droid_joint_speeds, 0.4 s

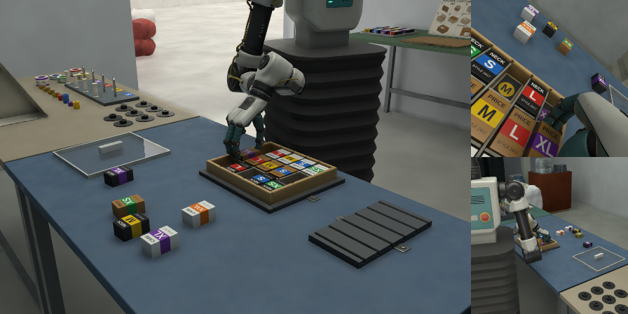R joints -20 11 126 -26 -94 71, 274 -364 49, 1 -1 -100, 33 -94 1, 56, tips 15 8 124, 24 80 125, 7 80 126, -10 43 56, -22 42 51. Torso joints 421. Base. Camera 1361 -738 499, -88 28 -38, 31 95 -2

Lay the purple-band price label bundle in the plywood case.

[0.07, 0.42, 0.10, 0.37, -0.24, 0.16, 0.23, 0.000, -0.024, 0.000, 0.000, 0.030, 0.000, 0.000, 0.029, 0.001, 0.000, -0.011, 0.010, 0.001, -0.007, 0.008, 0.000, 0.000, 0.000, 0.000]
